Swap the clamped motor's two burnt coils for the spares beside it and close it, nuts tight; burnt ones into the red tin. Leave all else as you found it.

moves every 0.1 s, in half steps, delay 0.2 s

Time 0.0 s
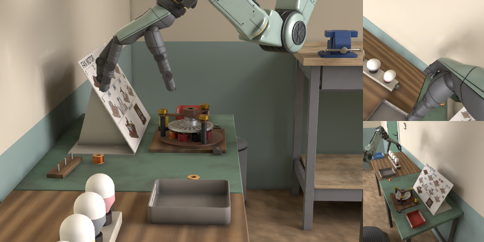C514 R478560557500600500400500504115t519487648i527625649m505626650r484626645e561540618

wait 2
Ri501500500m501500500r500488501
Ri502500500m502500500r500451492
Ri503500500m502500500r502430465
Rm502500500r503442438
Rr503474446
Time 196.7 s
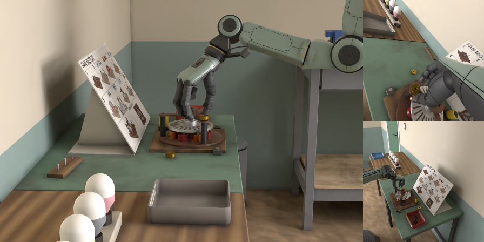C514 R512603670501600500411500454036t516528649i531583650m508582650r486548580e618560665

R512502557t502502500
R467502581
R444502551t499500500m499491498
R447500499
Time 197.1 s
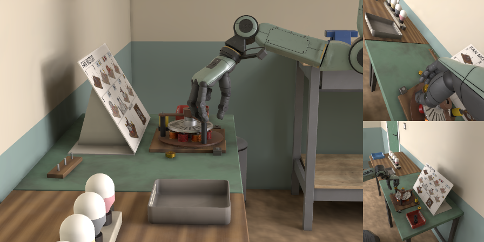C514 R521603668499600499412499453037t520530649i531583650m509590651r486548580e626561662

R488498443m500499500
R529498418
R531498438
Rt508508499
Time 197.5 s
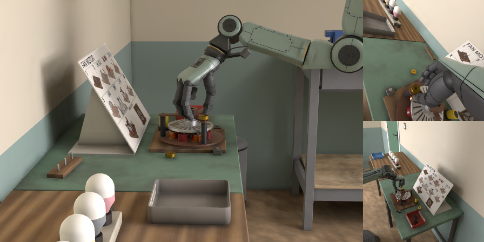C514 R512604670501600500411500454036t516527649i531583650m508582650r486548580e618560665

Rt502502500
hold
Rt499499500
hold
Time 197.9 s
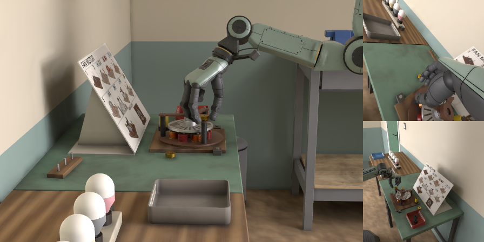C514 R516603662500600500411500454033t520530649i531583650m508582650r486548580e624561663

R515500505
R539500518
R529500529
R487500534
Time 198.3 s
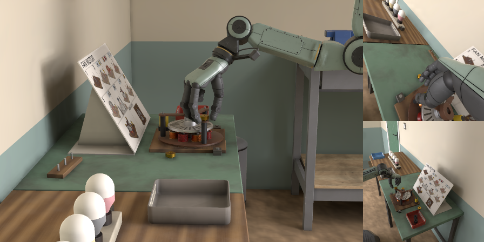C514 R518603663500600500411500454034t520529649i531583650m508582650r486548580e624561663

R465500528502484500500
R477500515502456500500
R493500504500436498500
R500498500500448500500
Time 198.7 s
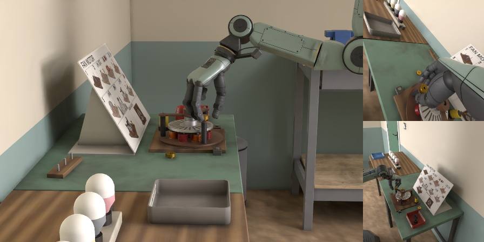C514 R518603669500600500414500449034t519529649i531582650m508583650r486548580e622561664

R500498500500476500500
hold
hold
hold
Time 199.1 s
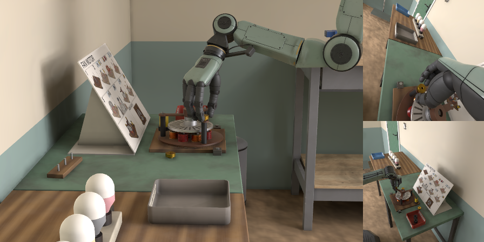C514 R517603669500600500436500423034t519529649i531582650m508583650r486548580e612559667

hold
R498500500
hold
hold
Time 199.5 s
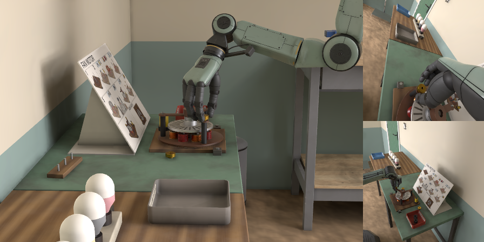C514 R517603669500600500436500423034t519529649i531582650m508583650r486548580e612559668

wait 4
Rt500504500i500496500m500496500
Rt500505500i500495500m500495500
Rt500505500i500495500m500495500
Rt500504500i500495500m500495500
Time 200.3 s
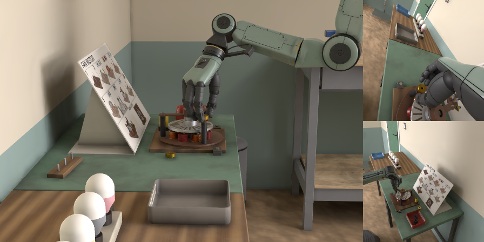C514 R516603669500600500436500423032t519530649i531582650m508582650r486548580e612559668

Rt500504500i500495500m500495500
Rt500499500i500495500m500495500
Ri500499500m500495500
Rt501509498i499496498m500497498r500500499
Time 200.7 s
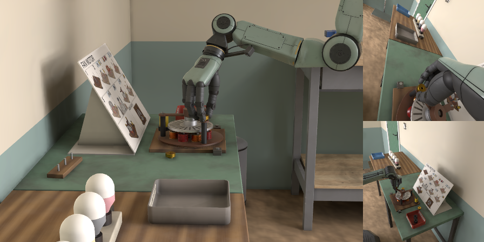C514 R517603669500600500436500423021t520535649i531575650m508575650r486548580e612559668

Rt502524493i498490496m499492495r500500497
Rt504534487i497484494m499487493r500500496
Rt503527491i498487496m499489495r500500496
Rt503527490i498486495m500488495r500500496
R498500500500518500500t504531489i497484495m500486494r500500497
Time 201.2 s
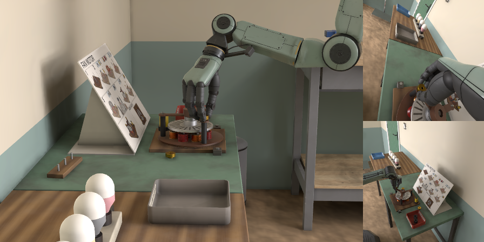C514 R517604669500600500436500423017t519537648i531574650m508573649r486548577e612559668

R498500500500548500500t505534486i497483494m500485493r500501497
R500500500500566500500t505536485i496482493m499484492r500501497
R500500500500568502500t507536485r500501497
R498500500502566502500r500501497
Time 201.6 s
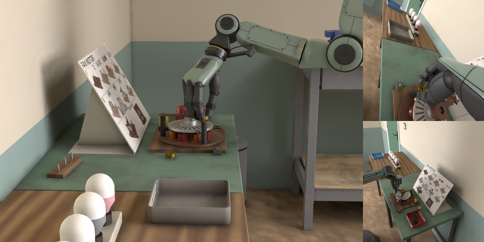C514 R517604669501600500424500435016t517537648i531573650m508573649r486548573e616560666

R498500500502562500500
R498500502500560502500t512536486r500501498
R498500502500558502500
R498500502500556500500t514536485i498484494m498482492r500502499
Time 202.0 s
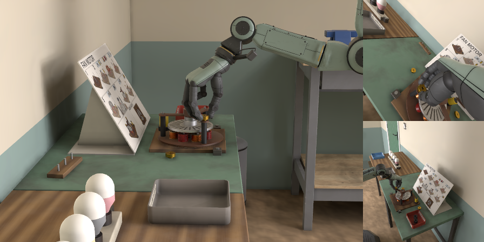C514 R517604669501600500402501479016t513538648i530572649m508574649r486550569e627561662

R498500502500554500500
R498498502500536500500t516536485
Rt517536485i496484494m500486493
hold
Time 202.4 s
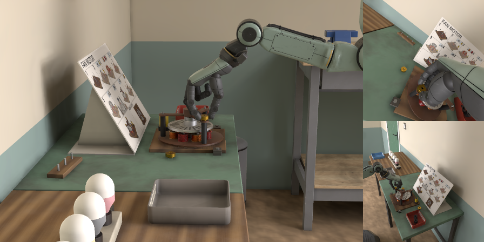C514 R517604670500600500402500521013t512538647i532571649m507571649r486552568e632561661

R498498498
R498498498500502500500t515529489i496486495m501490495
Rt506511497i498495498m500496498
Rt500499500i501500500m499500500
Ri500501500m499500500
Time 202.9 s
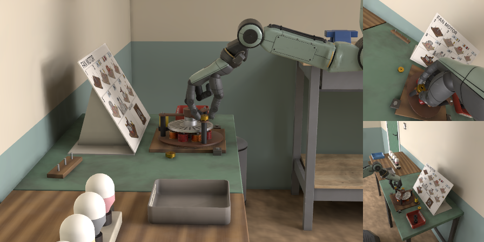C514 R517604670499600500404500527014t512538647i532572649m507571649r486552568e632561661

Rt501500500m500501500
Ri500501500
Rt501499500i500503500m500503500
Rt504496500i500507500m500507500r500499503
Rt507492500i499510500m501513500r500499506
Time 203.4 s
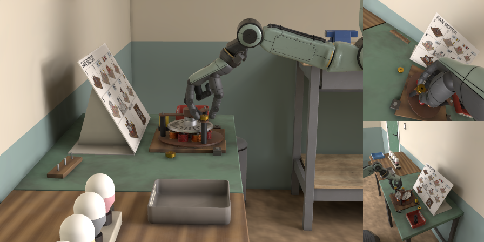C514 R516603670500600500404500527018t511535648i532573650m506572649r486552568e632561662

Rt508492500m502509500r500499506
Rt504496501m502505501r500499506
Rt501500501r500498505
Rt500502501r500498505
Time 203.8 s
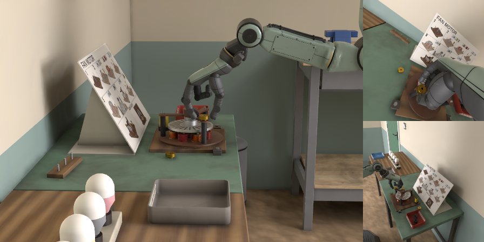C514 R516603669500600500404500527036t518528648i532583650m507583649r486551573e631561662

Ri499500500
hold
hold
hold
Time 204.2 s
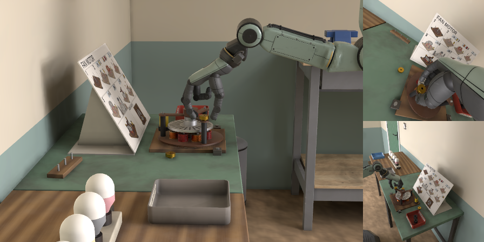C514 R516603669500600500404500527037t519528649i531584650m508584650r486548579e631561662

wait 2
R500490500
R500478500
R498468502
R498464509
R488472527
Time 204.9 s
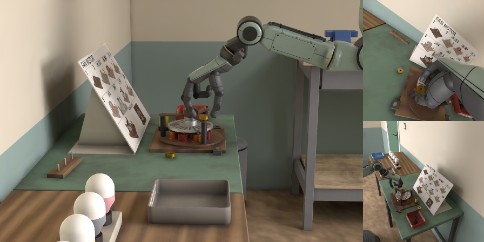C514 R516601669500600500404500527037t519528649i531584650m508584650r486548579e631561662

R476486550500498500500
R462496580
R451500605500498498500
R446500618500496500500
